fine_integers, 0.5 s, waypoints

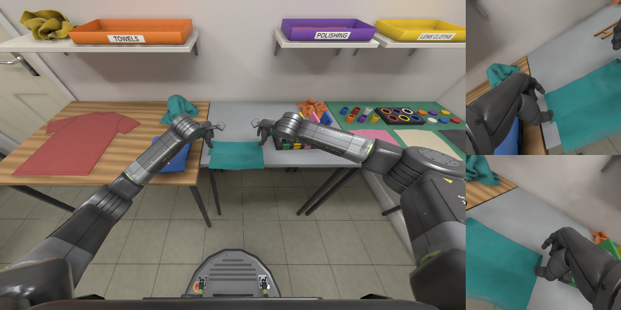R 602 -121 69, 10 22 -97, 99 0 10, 27, tips 15 18 124, 15 76 126, 6 44 74, -10 40 66, -21 39 60. L 589 93 69, 10 -17 -98, -100 0 -10, 28, tips 15 -18 124, 15 -76 126, 6 -44 74, -10 -41 66, -22 -39 59. Base. Head 0 47. Camera 106 -1 565, 63 0 -78, 0 -100 0
60151,-12059,6862,-21354,-21649,-3436,2730,1481,1773,12417,1548,7594,12559,600,4412,7363,-999,3992,6594,-2131,3898,5968,58896,9285,6900,21705,-21820,2953,2752,1507,-1768,12431,1526,-7631,12550,638,-4410,7368,-991,-4064,6553,-2153,-3864,5944,0,0,0,-12,8216

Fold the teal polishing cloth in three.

48892,-12485,5466,-21760,-24006,-11228,2762,1495,1759,12418,1544,7601,12556,567,4425,7322,-1006,3982,6596,-2102,3895,5963,48896,9569,5567,23282,-24425,10162,2784,1521,-1761,12432,1528,-7639,12548,632,-4424,7327,-994,-4067,6511,-2130,-3859,5947,-9,0,0,-14,8217
